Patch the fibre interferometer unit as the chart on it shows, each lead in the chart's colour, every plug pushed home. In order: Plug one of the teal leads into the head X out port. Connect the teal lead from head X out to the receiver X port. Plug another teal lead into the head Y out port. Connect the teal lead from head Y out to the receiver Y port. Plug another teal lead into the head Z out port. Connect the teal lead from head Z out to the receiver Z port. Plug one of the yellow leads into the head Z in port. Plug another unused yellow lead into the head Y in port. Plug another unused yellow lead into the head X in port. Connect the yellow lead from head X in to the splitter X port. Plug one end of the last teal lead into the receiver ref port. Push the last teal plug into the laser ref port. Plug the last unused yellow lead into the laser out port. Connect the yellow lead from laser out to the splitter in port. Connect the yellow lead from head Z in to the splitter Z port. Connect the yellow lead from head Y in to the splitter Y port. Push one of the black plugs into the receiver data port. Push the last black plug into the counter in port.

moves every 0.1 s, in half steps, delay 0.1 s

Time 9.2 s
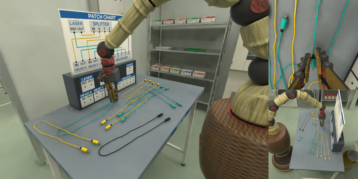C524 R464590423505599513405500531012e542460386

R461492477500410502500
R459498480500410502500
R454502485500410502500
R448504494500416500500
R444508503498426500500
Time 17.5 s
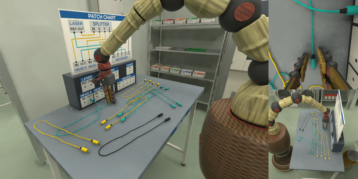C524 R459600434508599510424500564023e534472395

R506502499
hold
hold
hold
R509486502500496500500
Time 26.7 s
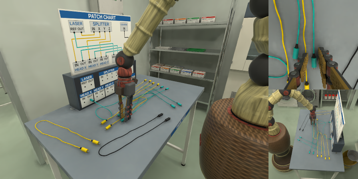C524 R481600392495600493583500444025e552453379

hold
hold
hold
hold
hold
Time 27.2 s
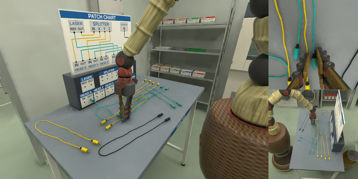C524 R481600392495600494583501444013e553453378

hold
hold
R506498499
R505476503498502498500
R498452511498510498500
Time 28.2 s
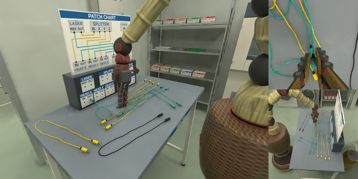C524 R476586403491599494552500415012e557449381

R463488573499582504500
R460498573501582504500
R458506576503582504500
R454516578503582504500
R451522579503578505500
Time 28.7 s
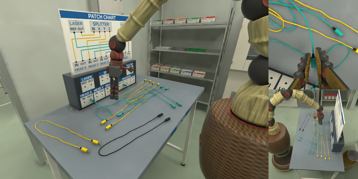C524 R465586422487599502480500402012e552453388

R447526574503566505500
R451526561503548504500
R460518545502526502500
R471510528
R486502513
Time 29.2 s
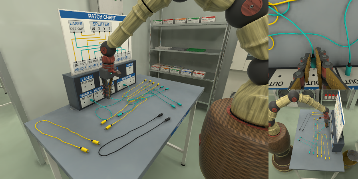C524 R452593439488599509439500421012e540466396

hold
R504496499500500502500
hold
hold
R497498505
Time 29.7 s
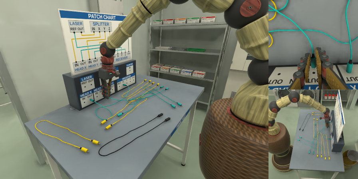C524 R451593439487599509439500421012e540466396

R492496510502500502500
R490494510
R492492510502500502500
R493490507
R493488507
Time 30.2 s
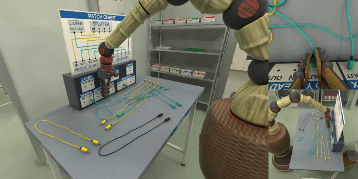C524 R449593441487599510439501421012e539467397

R491488508
R488488511503500504500
R486486513503500505500
R486486513
R484488513
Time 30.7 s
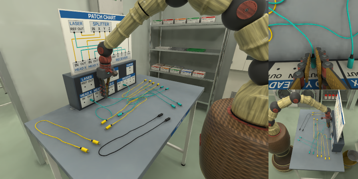C524 R448592442488599510439501421012e538469397

hold
R495494507
R500496502503500504500
hold
R500496502
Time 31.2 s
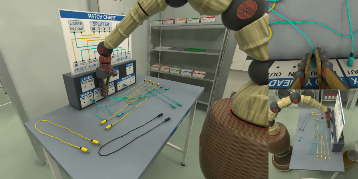C524 R448592442487599511439501421012e538469397

hold
hold
R504496501500500500500
hold
hold
hold
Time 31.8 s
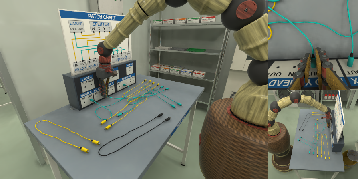C524 R448592442488599511439501420012e538468397

R502496500500500500513
hold
hold
hold
hold
hold
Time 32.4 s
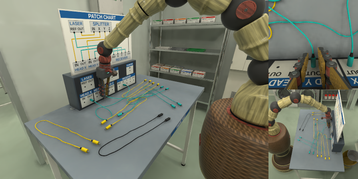C524 R448592442488599511439501420025e538468397

R506490499500500502500
R509472496498500502500
R518458488498496502500
R527456474498482500500
R536468456500464498500
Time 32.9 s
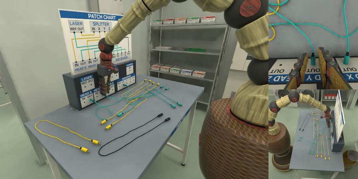C524 R450587440486599510441500419025e541465396

R537478442500440498500
R538486435500422498500
R537492431497416496500
R537496429497414496500
R535498428499412496500
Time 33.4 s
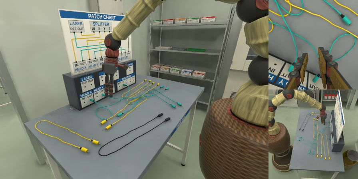C524 R459583424485599500499500400025e549455390

R535502428500410498500
R534504426500412498500
R535504428502414498500
R533508430502420498500
R530510437500434498500
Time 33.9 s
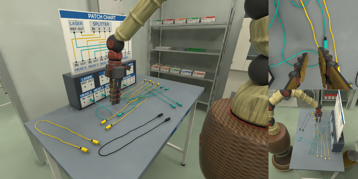C524 R468584404491599492572501430025e553452384

R528512447500456498500
R521510461500476498500
hold
hold
R502496502
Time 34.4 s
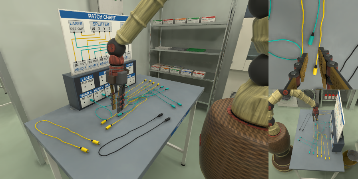C524 R472587394495599491588500453025e553451379

hold
R508502509500510500500
R519516533505532497500
R526530548507548495500
R522538540507542495500
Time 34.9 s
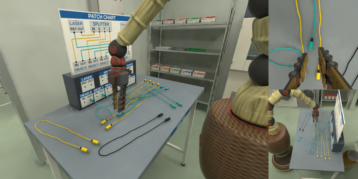C524 R474590398495600493580500440025e554451380

R515540526505528497500
R508536511
R505528503
R504518501
R502508502500500500500
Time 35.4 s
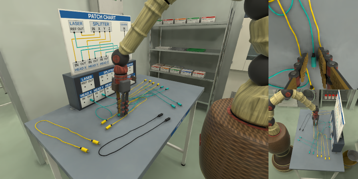C524 R477600403496600497569500428025e550456383

R502506502
hold
hold
R504506501500500502475
hold
